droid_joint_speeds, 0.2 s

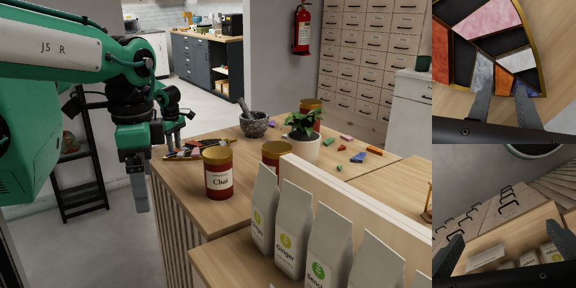R joints -13 126 24 132 122 -73 49, 393 -310 289, 0 0 -100, 0 100 0, 110. L joints 74 76 -92 119 -103 77 1, 454 399 35, 1 1 -100, -70 -72 -1, 31. Torso joints 705. Base. Camera 450 -820 581, 13 90 -41, 99 -16 -5

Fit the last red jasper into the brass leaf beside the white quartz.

[0.01, 0.00, 0.00, 0.00, 0.00, 0.00, 0.00, 0.00, 0.14, 0.07, 0.14, 0.09, 0.17, 0.22, -0.03, 0.67, 0.000, 0.000, 0.000, 0.00]
